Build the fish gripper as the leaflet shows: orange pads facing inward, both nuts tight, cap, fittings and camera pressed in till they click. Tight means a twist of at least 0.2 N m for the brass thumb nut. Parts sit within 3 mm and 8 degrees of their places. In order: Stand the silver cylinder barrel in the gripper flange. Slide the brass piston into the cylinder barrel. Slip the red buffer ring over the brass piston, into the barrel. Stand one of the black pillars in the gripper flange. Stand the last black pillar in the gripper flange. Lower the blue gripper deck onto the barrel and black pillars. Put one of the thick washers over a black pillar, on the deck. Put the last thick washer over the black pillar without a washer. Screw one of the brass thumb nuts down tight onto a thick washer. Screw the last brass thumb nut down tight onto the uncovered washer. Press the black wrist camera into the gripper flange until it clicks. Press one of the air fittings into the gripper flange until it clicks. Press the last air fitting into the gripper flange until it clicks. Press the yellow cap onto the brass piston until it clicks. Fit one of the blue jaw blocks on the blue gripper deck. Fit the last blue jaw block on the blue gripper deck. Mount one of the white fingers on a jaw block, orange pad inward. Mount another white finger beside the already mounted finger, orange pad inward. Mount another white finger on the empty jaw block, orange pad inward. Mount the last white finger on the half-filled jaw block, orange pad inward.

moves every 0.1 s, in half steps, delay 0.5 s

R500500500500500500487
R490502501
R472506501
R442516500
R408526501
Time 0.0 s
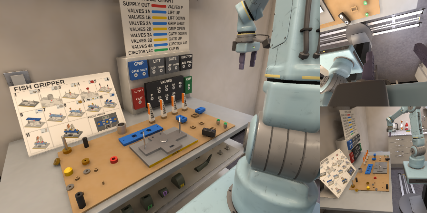C522 R578530418500600501580499559072e565451343

R384536503
R374546502
R370554503
R370556503
R367558501
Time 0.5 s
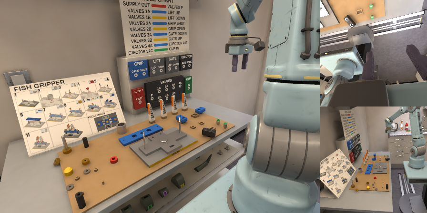C522 R565534418500600501580499559059e562451344

R365560501500500500500
R366560503
R370560503500500500500e451538571
R369560501
R370560503
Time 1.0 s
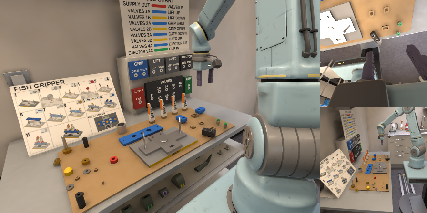C522 R533547419500600500580499560059e557453352

R367560501
R370560503
R370558503
R368558503
R376550502
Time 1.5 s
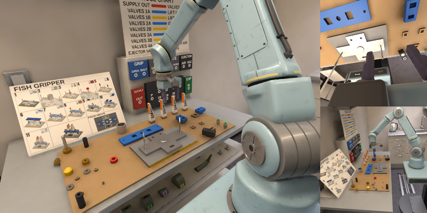C522 R493565419500600500580500560059e539465374

R382540504
R406528503
R438518502
R468508503
hold
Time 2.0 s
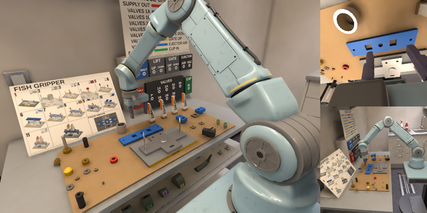C522 R457580419500600500580500560059e513483384

hold
hold
R500502500
R500510504
R501520506
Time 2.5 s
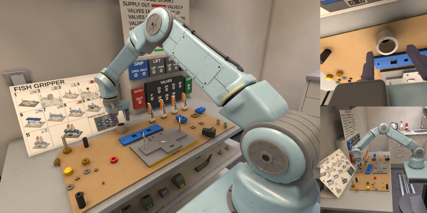C522 R442585419500600500580500559059e502493385

R503532506
R502540502
R502534502
R502520502
R502508502
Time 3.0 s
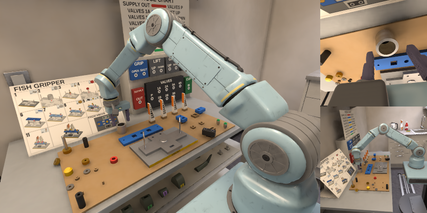C522 R442587420500600500580500560059e502494386

hold
hold
hold
R500498500500500498480
hold
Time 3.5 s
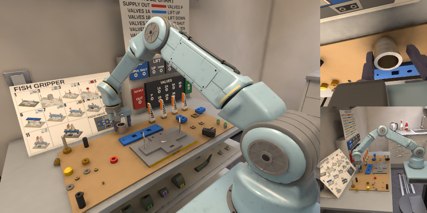C522 R442594421500600500580500559059e501498388

R500500500
hold
R500502500500500500492
hold
R500498500
R500490500500500500504
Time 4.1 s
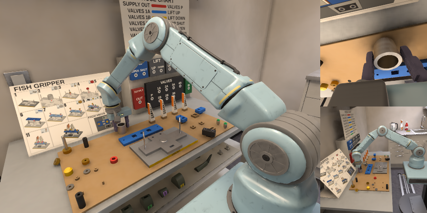C522 R442594421501600500580500559043e500498388

R509478493e518480498
R526466483
R551466471
R576474454
R593484443
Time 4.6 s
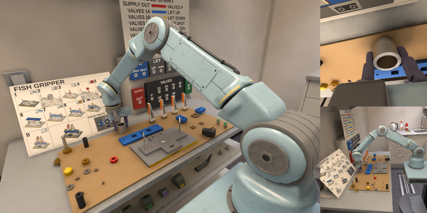C522 R442594421501600500580500559043e500498388

R602492438500498500500
R604496435
R604498435
R598498438
R591498443
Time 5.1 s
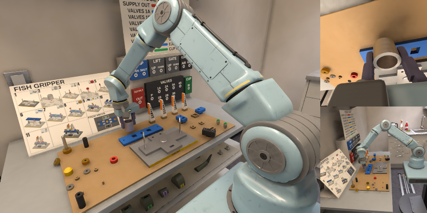C522 R458586411500600500580500560043e512482382

R570498457
R544500476
R521500488
R508500495
hold
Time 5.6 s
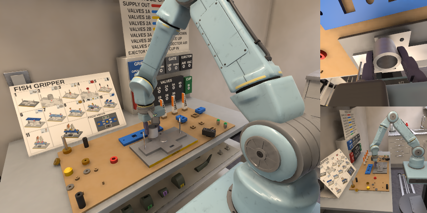C522 R486586394500600501580500560043e526468372

hold
hold
R500504502
R500506502
R500508502
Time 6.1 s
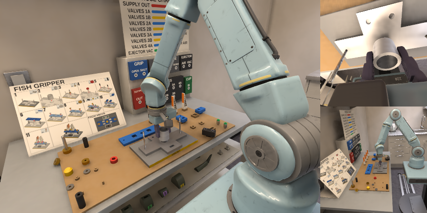C522 R492586390500600500580500560043e528465370

R500508500
R500508500
R500506500
R500504500
hold
R500500500
